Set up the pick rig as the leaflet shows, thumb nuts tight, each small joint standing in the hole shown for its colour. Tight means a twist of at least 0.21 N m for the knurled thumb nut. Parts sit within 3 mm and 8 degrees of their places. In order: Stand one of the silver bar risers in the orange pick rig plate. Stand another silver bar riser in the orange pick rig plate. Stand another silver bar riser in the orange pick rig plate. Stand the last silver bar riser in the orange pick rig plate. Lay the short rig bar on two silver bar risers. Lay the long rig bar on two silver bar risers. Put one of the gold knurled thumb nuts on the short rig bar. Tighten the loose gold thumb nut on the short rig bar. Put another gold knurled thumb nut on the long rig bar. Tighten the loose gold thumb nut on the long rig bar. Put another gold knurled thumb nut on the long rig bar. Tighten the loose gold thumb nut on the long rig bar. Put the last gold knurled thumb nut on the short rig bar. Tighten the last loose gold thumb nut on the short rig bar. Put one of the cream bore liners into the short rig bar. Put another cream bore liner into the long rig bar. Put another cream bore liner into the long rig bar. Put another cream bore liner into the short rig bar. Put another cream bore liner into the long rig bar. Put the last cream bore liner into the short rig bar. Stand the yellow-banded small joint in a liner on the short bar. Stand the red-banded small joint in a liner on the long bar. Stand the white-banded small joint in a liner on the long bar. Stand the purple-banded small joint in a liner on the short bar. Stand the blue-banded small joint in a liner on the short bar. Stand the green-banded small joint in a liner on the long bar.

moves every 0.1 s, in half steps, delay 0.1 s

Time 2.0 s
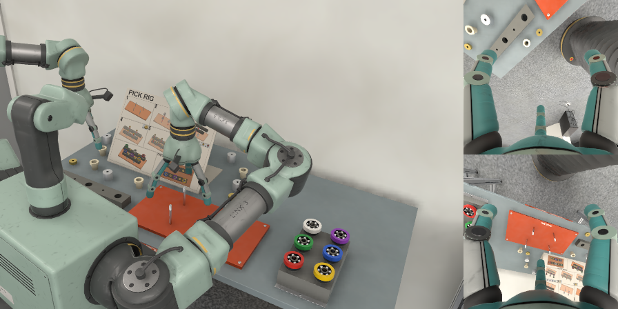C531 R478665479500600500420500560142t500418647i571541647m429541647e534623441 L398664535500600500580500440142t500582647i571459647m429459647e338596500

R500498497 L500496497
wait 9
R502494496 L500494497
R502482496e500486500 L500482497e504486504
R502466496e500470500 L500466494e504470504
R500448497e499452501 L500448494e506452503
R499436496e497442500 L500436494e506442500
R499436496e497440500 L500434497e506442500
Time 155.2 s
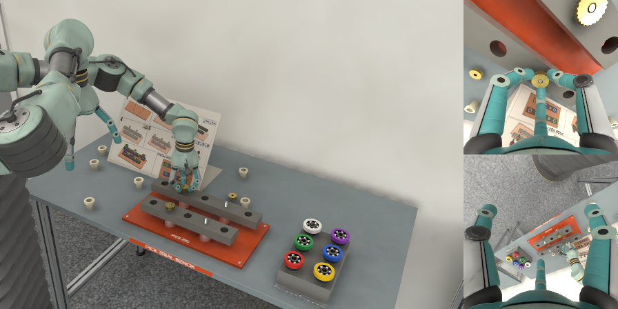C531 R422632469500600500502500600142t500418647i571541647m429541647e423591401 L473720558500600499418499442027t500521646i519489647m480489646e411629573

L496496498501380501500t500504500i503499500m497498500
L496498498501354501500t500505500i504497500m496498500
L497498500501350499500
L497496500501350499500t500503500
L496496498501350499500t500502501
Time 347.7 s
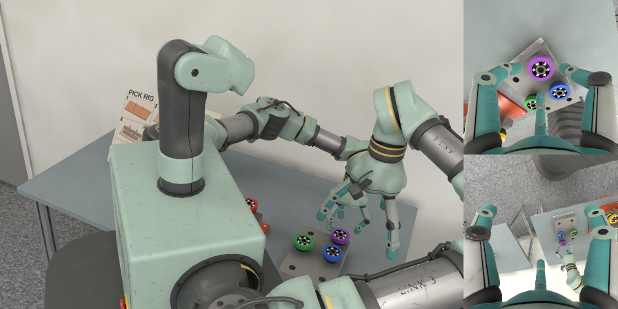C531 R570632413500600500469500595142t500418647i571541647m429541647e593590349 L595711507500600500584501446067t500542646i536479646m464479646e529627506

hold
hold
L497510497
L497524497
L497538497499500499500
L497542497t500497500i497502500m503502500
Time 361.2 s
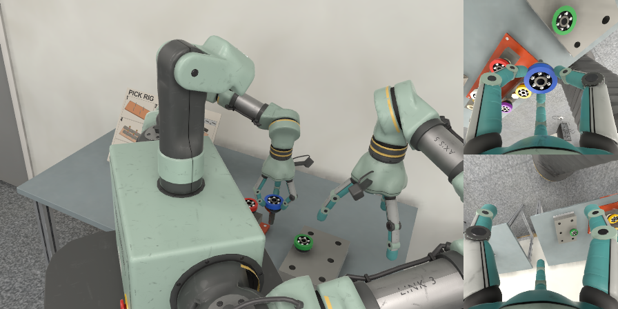C531 R570632413500600500469500595142t500418647i571541647m429541647e594590349 L539690506501600500574499432050t500533646i528484646m470483646e474610526

L376494545501502501500
L376494545
L376492545
L375492543
L375492543
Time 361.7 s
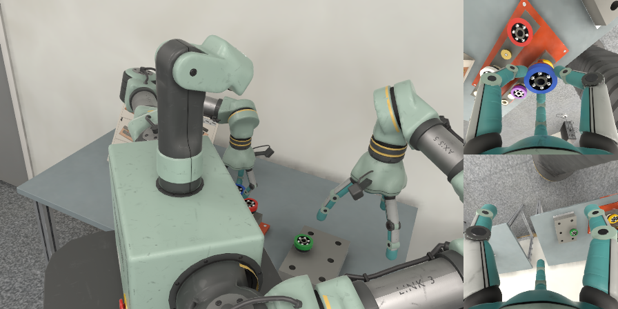C531 R570632413500600500469500595142t500418647i571541647m429541647e594590349 L509690518500600500573499432050t500533646i528484646m470483646e436621518

L375494543500502500500
L374494546e401510436
L374494546e411506435
L376492545e420500435
L376494545501502501500e432494440
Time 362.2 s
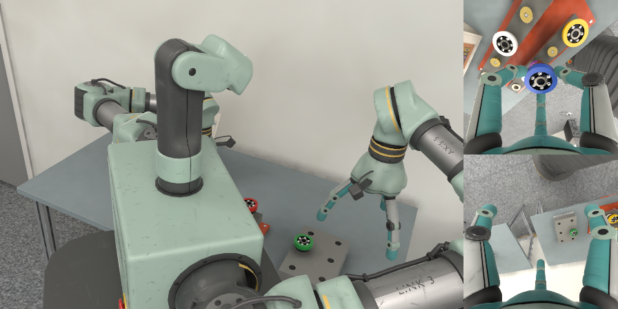C531 R570632413500600500469500595142t500418647i571541647m429541647e594590349 L482690528501600499572499431050t500533646i528484646m470484646e413623503

L376494545e441490443
L379494542e452486449
L388492540e461488457
L408492532e470484467
L429494523e481488479
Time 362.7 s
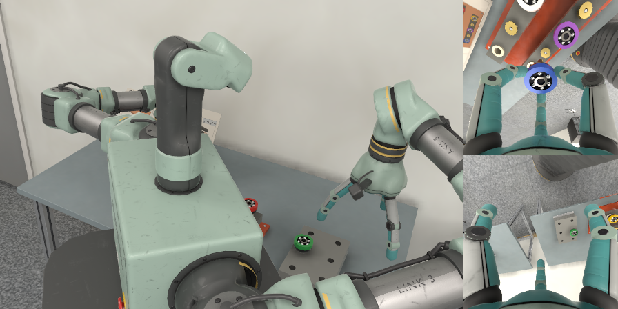C531 R570632413500600500469500595142t500418647i571541647m429541647e594590349 L456689537501600500572499430050t500533646i528484646m470484646e402621491

L460494512e492494491
L481492503
hold
hold
hold
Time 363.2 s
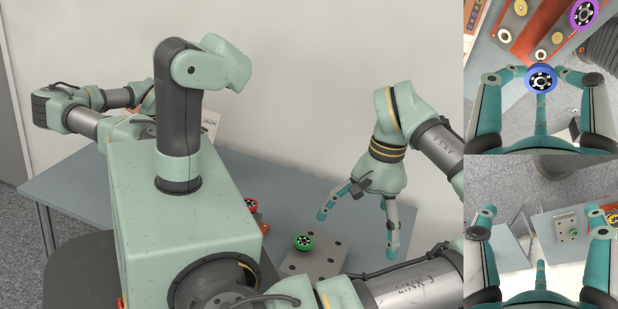C531 R570632413500600500469500595142t500418647i571541647m429541647e594590349 L449689540500600500572500430050t500533646i528484646m470484646e400620490

hold
hold
Li486509495
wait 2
L500510497
L500524497
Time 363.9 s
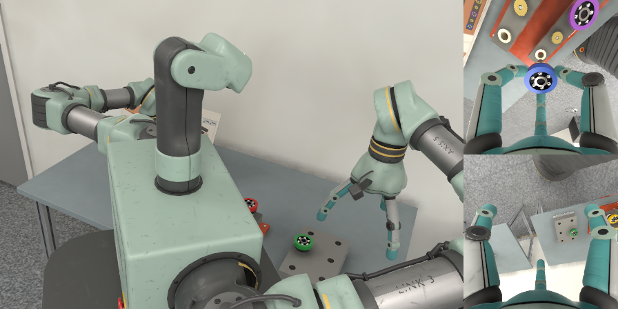C531 R570632413500600500469500595142t500418647i571541647m429541647e594590349 L449690540500600500572500430050t500533646i528484646m471484646e400620490

L500540497
L500544497
L500542497e508526506
L499534496e507524505
L499526496e506520503
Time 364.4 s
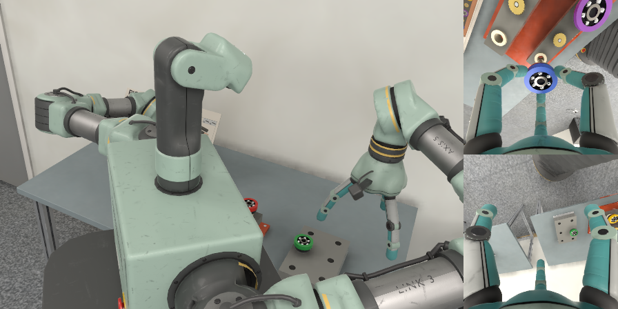C531 R570632413500600500469500595142t500418647i571541647m429541647e594590349 L449699540500600500572500430050t500533646i528484646m471484646e401624490

L499520496e506514503
L499516496e507514505
L500514497
hold
hold
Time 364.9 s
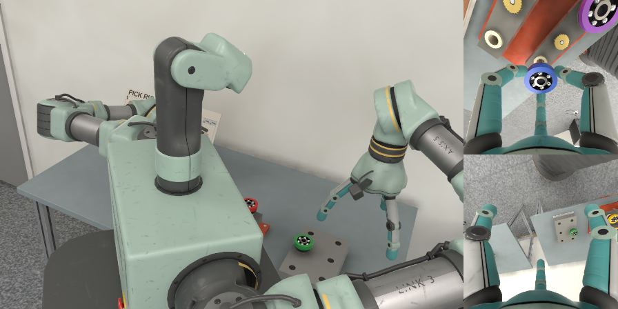C531 R570632413500600500469500595142t500418647i571541647m429541647e594590349 L449704540500600500572500430050t500533646i528484646m471484646e402628490

hold
hold
L497514497
L497532497
L497546497
L500542497
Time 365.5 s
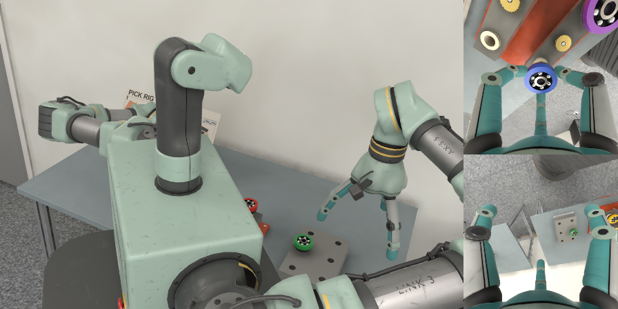C531 R570632413500600500469500595142t500418647i571541647m429541647e594590349 L449710540500600500572500430050t500533646i528484646m471484646e403630491

L500528497i485507495m516511493
L499516496t500490497i489505497m512509495
L497504497t500497499i496502499m504503499
L499500496t500501500i501500500m499500500
Lt500502500i502499500m498499500e504510502
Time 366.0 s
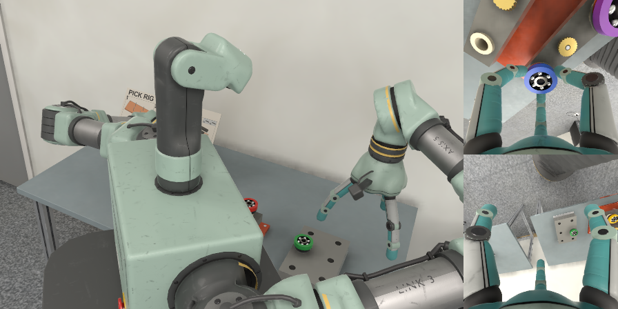C531 R570632413500600500469500595142t500418647i571541647m429541647e594590349 L449714540500600500572500430052t500534646i529484646m470483646e403632491

L497496497t500503500i503499500m497498500
L497478497t500504500i503498500m497498500
L503452497t500504500i504498500m497498500
L530432486t500506500i505497500m496497500
L562424476e514472525
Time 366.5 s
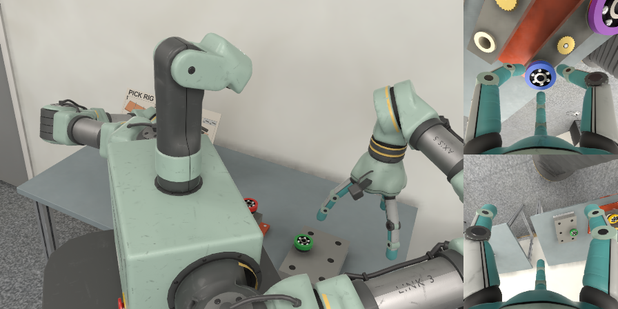C531 R570632413500600500469500595142t500418647i571541647m429541647e594590349 L450709540500600500572500430062t500539646i534481646m466480646e403629491

L597432464e529482538
L614442459e543488550
L623454457500502500500i501499500e558492561
L625460457e567496566
L627466455e579496569
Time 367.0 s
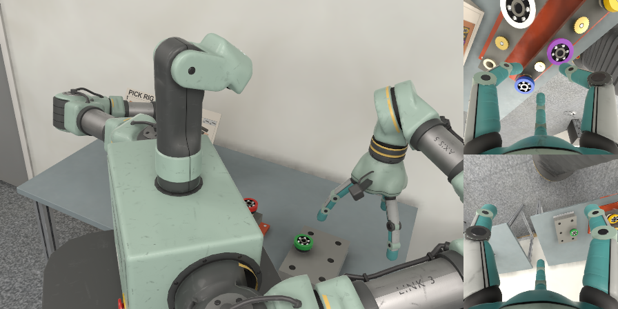C531 R571632413500600500469500595142t500418647i571541647m429541647e594590349 L474697532500600500571500430068t500542646i537479646m464479646e411626501

L628468454e588494571
L628474451
L628478451
L630486453
L630492453
